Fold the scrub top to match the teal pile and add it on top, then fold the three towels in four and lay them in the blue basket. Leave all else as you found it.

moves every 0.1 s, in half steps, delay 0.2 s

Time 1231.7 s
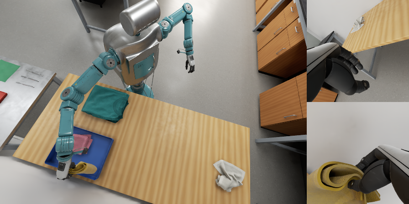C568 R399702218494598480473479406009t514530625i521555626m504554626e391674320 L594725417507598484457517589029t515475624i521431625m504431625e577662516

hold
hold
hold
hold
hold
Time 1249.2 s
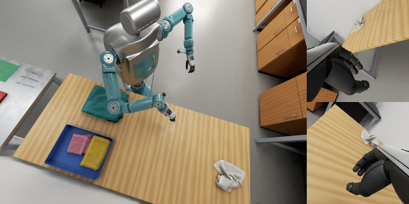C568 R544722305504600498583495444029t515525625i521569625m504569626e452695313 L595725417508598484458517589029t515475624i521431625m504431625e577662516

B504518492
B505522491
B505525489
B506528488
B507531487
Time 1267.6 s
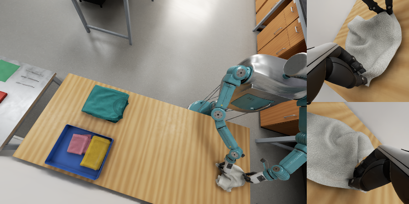C568 R654760216499600498476498403001t514534626i520551626m504551626e632703308 L701760200499600498582502557002t515465626i523447626m503449627e766687262

R496436512 L499436514500490500500
R495440521 L499438522501490498500
R495442526502498501500 L500442527503490500500
R497444530 L499444532502490501500e528452499
R497448535 L500448537501490498500e524452501
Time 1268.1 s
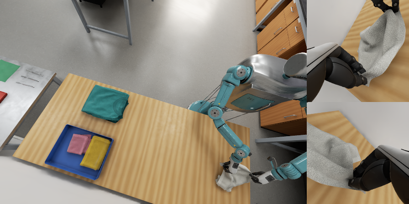C568 R653743219500600498477498403001t514534626i520551626m504551626e624700308 L701743204499600499576501565002t514465626i522446626m503449626e775672259

R495450536 L499448539501490498500
R496450539503498500500e468484509 L497448540501490498500
R497450540 L499450542502492501500
R497450540 L502450541502492501500
R499450539 L502450541501490498500
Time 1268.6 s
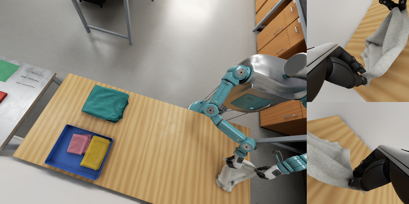C568 R652729229500600499479499402001t514534626i520551626m504551626e615698311 L701728214500600499570501572002t514465626i522447626m503449626e782661260

R500448537501498498500 L503450540501490498500
R499446534 L503448537501492498500
R501446533 L504446535501492498500e510466507
R502444531502498501500 L505444534503492500500e511464508
R503444532 L505444531503494500500e511464508
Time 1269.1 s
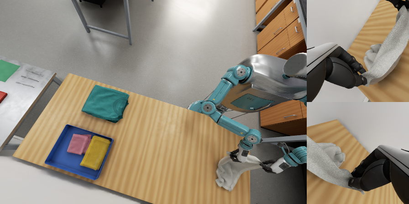C568 R652715239500600499480499402001t514534626i520551626m504550625e610694313 L702714225500600499564501577002t514465626i522447626m503449627e787654261

R503444530 L506444529501496498500e512468511
R504442528 L506442529500496500500e513466512
R503442530503498500500e483454492 L506442529500496500500
R503442530e474436495 L506442529501496498500
R501440528500498500500e473428500 L506440529500496500500
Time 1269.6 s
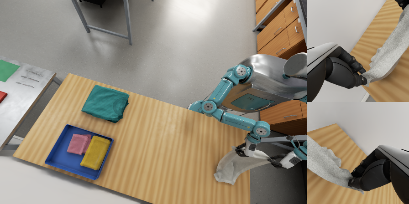C568 R653699248500600500481500402001t514534626i520551626m504550625e607688312 L703699233500600500560500580002t514465626i522447626m503449627e790644264

R503444530e476432502 L506444529500496500500
R506442529500498500500e476428505 L507442528500496500500
R504442528e481426506 L505442526501496498500
R504440528501498498500e487430508 L505442526501496498500
R504440528e488428513 L504440528500496500500
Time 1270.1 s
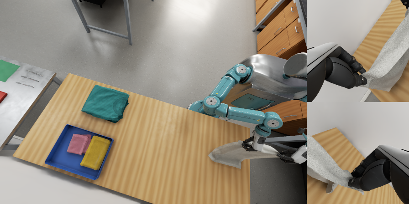C568 R654683256500600499483499402001t515534626i520551626m504550625e601670312 L705683241500600500556501583002t514465626i522447626m503449627e792636268

R504442528500498500500e490424517 L507440528500496500500
R505440526e490426520 L507442528500496500500m501507496
R505440526e496426522 L507442525501496498500e500486507
R505440526501498498500e498428526 L507442525501496498500e498476513
R505446524e501436526 L505448524500496500500e498468519
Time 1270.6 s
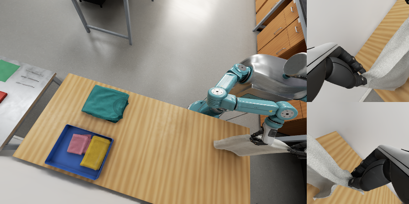C568 R655667263500600499484499401001t515534626i520551626m504550625e597650315 L707667248500600499553501585002t513465626i522447626m503449626e793628272

R506458519500498500500e503452520 L504458518500496500500
R503472512 L502472511
L502488504
hold
hold
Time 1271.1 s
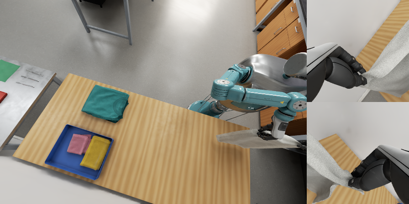C568 R656656268500600500485500401001t515534626i520551626m504550625e597635321 L708656253500600500551500586002t513465626i522447626m503449626e793622275

hold
hold
hold
hold
B499498500
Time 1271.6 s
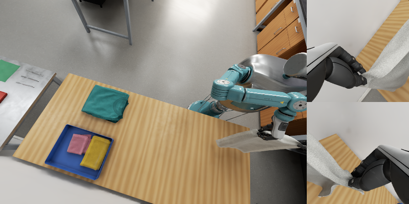C568 R656656268500600500485500401001t515534626i520551626m504550625e597635321 L708656253500600500551500586002t513465626i522447626m503449626e793622275

B498492500
B497485500
B496479500
B495473499
B494468499
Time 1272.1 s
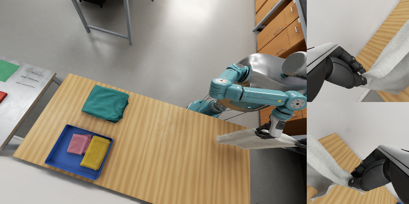C568 R652656270500600500485500401001t515534626i520551626m504550625e594635322 L704656255500600500551500586002t513465626i522447626m503449626e790622277

B493463500
B491457500
B490452499
B490449499
B490445499
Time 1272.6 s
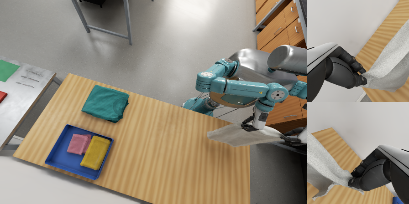C568 R633656280500600500485500401001t515534626i520551626m504550625e577635332 L685656265500600500551500586002t513465626i522447626m503449626e772622286

B489441499
B488438499
B487435499
B487433499
B487432499
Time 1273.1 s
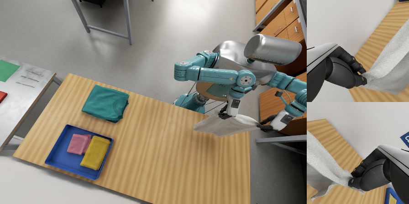C568 R603656296500600500485500401001t515534626i520551626m504550625e548635347 L655656280500600500551500586002t513465626i522447626m503449626e743622301

B486431499
B486431499
B487431499
B487432499
B487433499
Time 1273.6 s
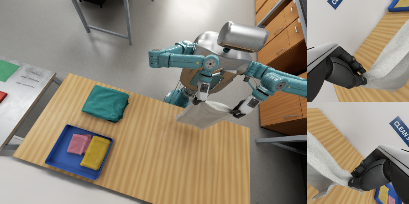C568 R568656315500600500484500401001t515534626i520551626m504550625e513636366 L620656299500600500552500586002t513465626i522447626m503449626e708622319

B487435499
B488437499
B488440499
B489443499
B490447499
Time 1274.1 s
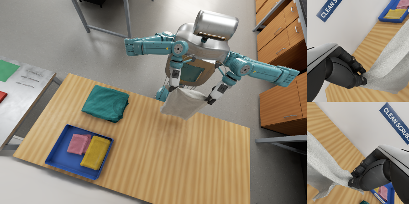C568 R534656333500600500484500401001t515534626i520551626m504550625e479636384 L586656317500600500552500585002t513465626i522447626m503449626e674622336

B491452500
B491456500
B492461499
B493466499
B495472500
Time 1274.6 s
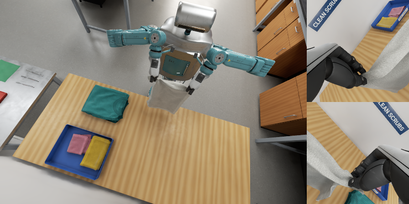C568 R509656346500600500484500401001t515534626i520551626m504550625e453636399 L561656330500600500552500585002t513465626i522447626m503449626e648622350

B496478500
B497484500
B498490500
B499496500
hold
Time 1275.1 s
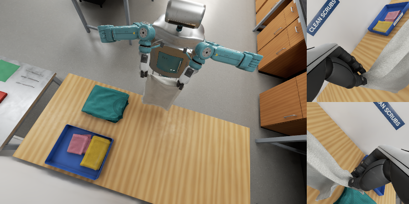C568 R497656353500600500483500401001t515534626i520551626m504550625e440636406 L549656337500600500552500585002t513465626i522447626m503449626e635622357

hold
hold
hold
hold
hold
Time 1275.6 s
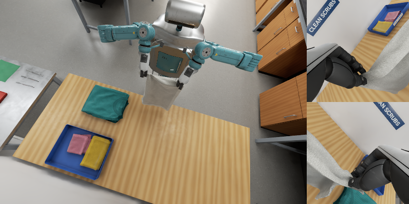C568 R497656353500600500483500401001t515534626i520551626m504550625e439636406 L549656337500600500552500585002t513465626i522447626m503449626e634622358

hold
hold
hold
hold
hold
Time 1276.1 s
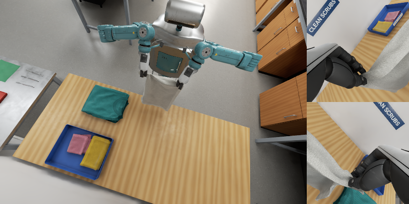C568 R497656353500600500483500401001t515534626i520551626m504550625e439636407 L549656337500600500552500585002t513465626i522447626m503449626e634622358

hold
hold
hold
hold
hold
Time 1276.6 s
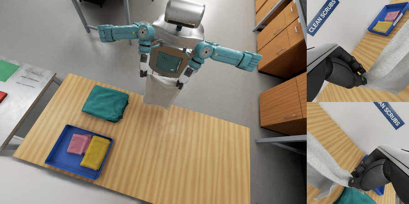C568 R497656353500600500483500401001t515534626i520551626m504550625e439636407 L549656337500600500552500585002t513465626i522447626m503449626e634622358

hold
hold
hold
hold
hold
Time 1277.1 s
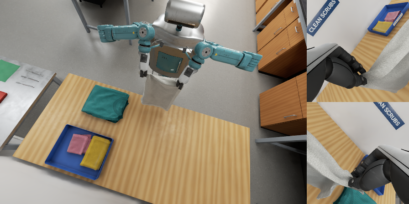C568 R497656353500600500483500401001t515534626i520551626m504550625e439636407 L549656337500600500552500585002t513465626i522447626m503449626e634622358

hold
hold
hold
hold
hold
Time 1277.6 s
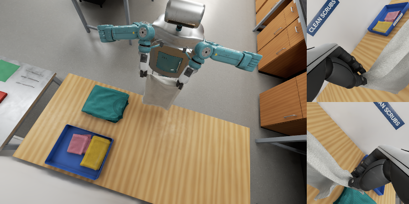C568 R497656353500600500483500401001t515534626i520551626m504550625e439636407 L549656337500600500552500585002t513465626i522447626m503449626e634622358

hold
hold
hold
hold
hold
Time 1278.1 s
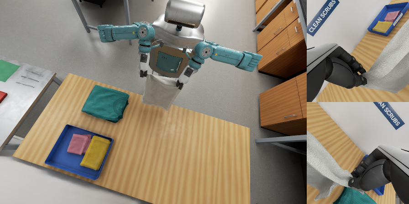C568 R497656353500600500483500401001t515534626i520551626m504550625e439636407 L549656337500600500552500585002t513465626i522447626m503449626e634622358

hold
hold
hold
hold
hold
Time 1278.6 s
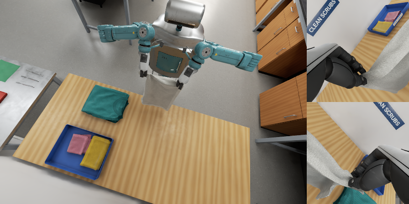C568 R497656353500600500483500401001t515534626i520551626m504550625e439636407 L549656337500600500552500585002t513465626i522447626m503449626e634622358

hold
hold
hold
R498510499500498500500 L500508500500498500500
R498522496500496500500 L500518497500496500500
R496534489500496500500 L498528493500496500500
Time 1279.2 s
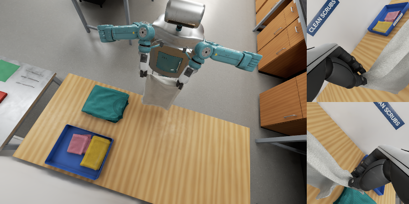C568 R497656353500600500484500401001t515534626i520551626m504550625e439636407 L549656337500600500552500585002t513465626i522447626m503449626e634622358

R496540485500494500500 L497534490500494500500
R495542479 L498538483
R496538472 L498538476
R495534466 L498534469
R498532466 L496532465
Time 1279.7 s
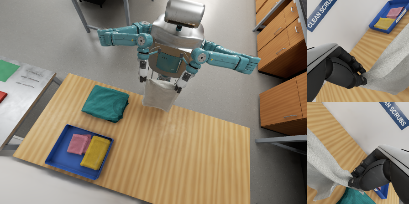C568 R496666349500600500487500401001t515534626i520551626m504550625e437641406 L548665334501600500549500587002t513465626i522447626m503449626e633625356

R498532466 L495532464
R496532465500500500500 L496532465
R495532466 L496532465e499514492
R498532466500502500500 L496534465e500514493
R498532466 L498534466
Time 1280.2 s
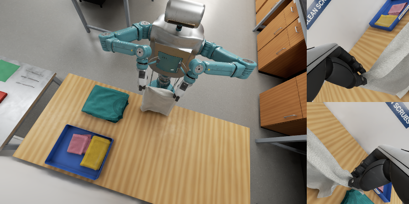C568 R495675340500600501487501401001t515534626i520551626m504550625e438647403 L547674324500600500549500587002t513465626i522447626m503449626e632630352

R496534465498502499500 L499534464499502502500
R496532465498504499500 L496532465
R498532466 L498532466
R498532466499502502500e512510487 L498532466500500500500
R496534465e511510488 L496534465
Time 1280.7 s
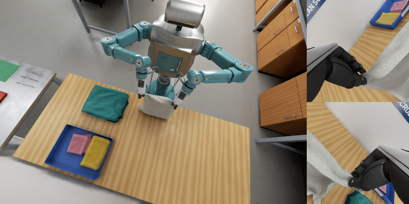C568 R494684330500600500485501401001t515534626i520551626m504550625e441652399 L546683315500600500550500587002t513465626i522447626m503449626e631635350

R495534466500502500500 L495534466500502500500
R495534466500504500500 L495534466
R493534465 L496532465
R495532466 L495532466
R495532466498502499500 L493534465
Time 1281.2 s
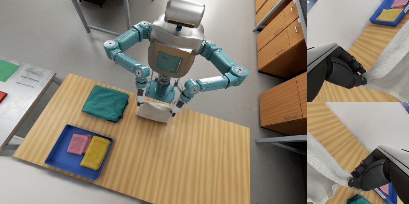C568 R493693321500600501482501402001t515534626i520551626m504550625e444655395 L545692305500600500551500586002t513465626i522447626m503449626e629641347

R495534466 L493534465
R493534465500502500500 L493534465500502500500
R493534465499504502500 L495534466e485516494
R494534468 L495532466e482512494
R494534468498502499500 L494532468
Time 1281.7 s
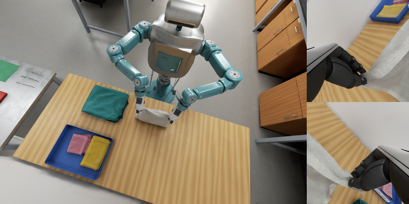C568 R491702311500600501481501402001t514534626i520551626m504550625e448660392 L543701296500600501551499586002t513465626i522447626m503449626e624647344

R492532467498502499500 L492534467
R493534465500502500500 L492534467
R493534465499504502500 L493532465497502500500
R495534466 L493534465
R492534467500502500500 L495534466
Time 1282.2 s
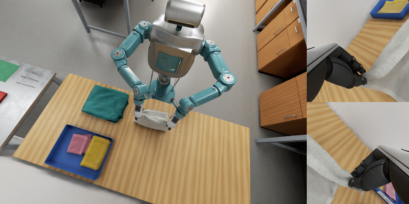C568 R489711302500600501478501402001t514534626i520551626m504550625e454665388 L542710287500600501552499586002t513465626i522447626m503449626e619652342

R492532467498502499500 L492534467
R494534468498504499500 L492534467
R494534468 L492534467500502500500
R493532465 L494534468
R492532467499502502500 L494532468
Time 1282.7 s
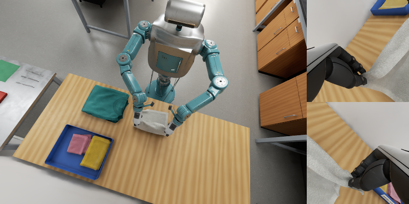C568 R487721293500600501475501403001t514534626i520551626m504550625e462670384 L540720278500600500553500585002t513465626i522447626m503449626e611659341

R495528474 L495526474
R496520482 L494520481
R497510490498502499500
L500502497
hold
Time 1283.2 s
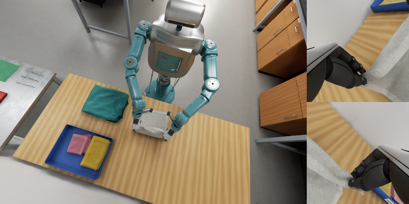C568 R486728286500600501474501403001t514534626i520551626m504550625e474673380 L538727271500600500553500585002t514465626i522447626m503449626e602666341

R500498500499500502500
hold
hold
hold
R500500500
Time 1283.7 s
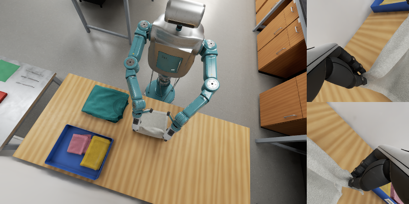C568 R486728286500600500474500403001t514534626i520551626m504550625e474673380 L538727271500600500553500585002t514465626i522447626m503449626e602666341

L498500499
L497500500
R499502502
hold
hold
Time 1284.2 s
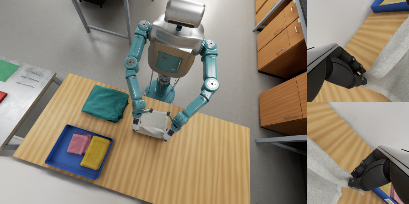C568 R486728286500600500474500403001t514534626i520551626m504550625e474673380 L538727271500600500553500585002t514465626i522447626m503449626e602666341

hold
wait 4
R502490507 L502492507
R504482515 L504482515500502500500
R505472526500502500500e458480509 L507470528e535470496
R508466533 L509466534500502500500e543464499
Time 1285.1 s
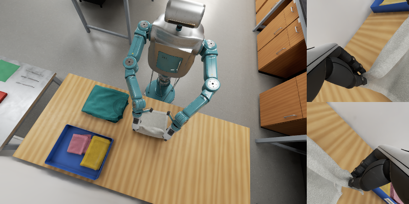C568 R486727287500600500474500403001t514534626i520551626m504550625e473673381 L538726272500600500553500585002t514465626i522447626m503449626e603665341

R509460539501502498500 L511462536502504501500e542466501
R509462539 L510462537
R508460536502502501500 L510460537500502500500
R511462536502502501500 L511462536500502500500
R511460536501502498500 L511462536501504498500
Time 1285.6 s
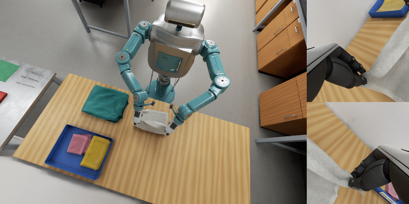C568 R488717296500600500472500404001t514534626i520551626m504550625e461668385 L540716281500600500556500583002t514465626i522447626m503449626e613657341

R508462536501502498500 L508462536
R508462536503504500500 L508460536503502500500
R511460536503504500500 L511462536
R511462536503504500500 L511462536
R509462534503504500500 L508462536502500497500
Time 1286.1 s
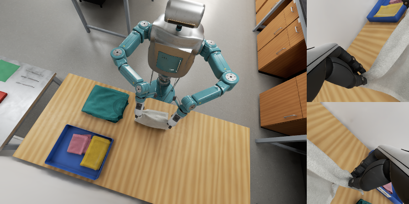C568 R491707306500600500469500405001t514534626i520551626m504550625e454663388 L543705291500600500557500582002t514465626i522447626m503449626e622651343

R508462536504506498500e496490502 L508460536e514470511
R508460536504506498500e491472508 L509460534504500498500e516470515
R511462536503504500500 L511462536
R509462534503506500500 L511462536504500498500
R509462534503506500500 L508460536
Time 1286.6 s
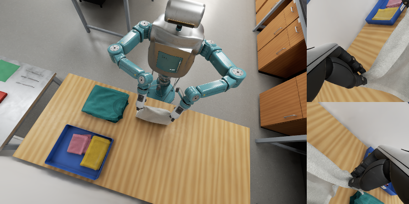C568 R493696316501600502465502406001t514534626i520551626m504550625e451658390 L546695301501600502557498582002t514465626i522447626m503449626e627644346

R508460536504504498500 L507462535
R508460536504504498500 L509462534504500498500
R509460534506506499500 L509460534505500496500
R511460533506504499500 L508458533505500496500
R509458532504504498500 L508458533
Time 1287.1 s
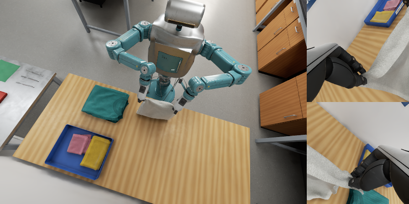C568 R496686326502600505461505408001t514534626i520551626m504550625e449652392 L548684310503600504557495582002t514465626i522447626m503449626e631639348

R507458530504504498500 L509458532504500498500
R509458532506504499500e502468507 L509458532505500496500e500472513
R509458532506504499500e502458511 L509458532505500496500
R509460534506504499500e502454514 L509460534505500496500
R509464539505504496500e498454519 L509464539505500496500
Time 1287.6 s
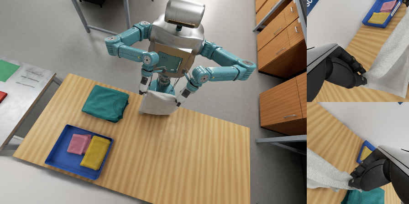C568 R498674335504600509457510410001t514535626i520550626m504550625e449645393 L551673319505600508557490581002t514465626i522447626m503449626e633633352

R510468540505504496500e497458520 L510470540505500496500
R511474543507504498500e498456523 L511474543505500496500
R513480547507504498500e499456524 L513478547505500496500
R511482548507504498500e499460524 L511482548506500495500
R511484548508504496500e499464524 L511486548506500495500
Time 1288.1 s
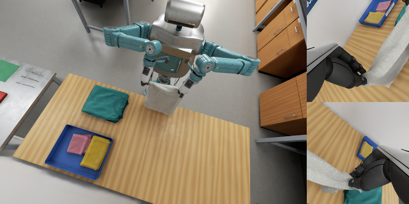C568 R501666346507599513454515412001t514535626i520550625m504550625e449633399 L554664330508599512557485581002t514465626i522447626m503449626e635627355

R513488550508504496500e497474520 L511490548506500495500
R513492550505504496500e497476520 L513492550505500496500
R513496550505504496500e498474523 L515496551505500496500
R513498550507502498500e497480520 L515498551508500496500
R513504550507500498500e495490514 L513504550508500496500
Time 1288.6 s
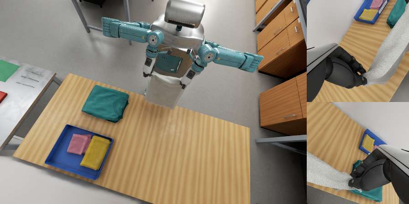C568 R505663359510598518451521415001t514534626i520550625m504550625e448624405 L558661344512598517556479580002t514465626i522447626m503449626e637624358

R513510550508500496500 L511510548505500496500
R513514550 L511516548505500496500
R513518547505500496500 L513518547506500495500
R510516537505500496500 L510516537505500496500
R507514525 L507512525
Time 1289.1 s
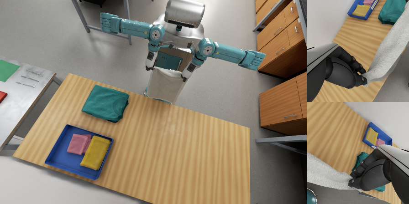C568 R509665373513596523451527417001t514534626i520550625m504550625e447621409 L561664358515596522555473579002t514465626i522447626m503449626e640622360

R503508512503500500500 L503508512
hold
hold
L498498499501500498500
hold
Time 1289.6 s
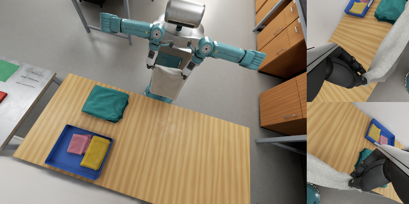C568 R510667378515596525452529418001t514534626i520550625m504550625e446622409 L563666363516596523555471578002t514465626i522447626m503449626e641622361

L500500500
hold
hold
hold
hold
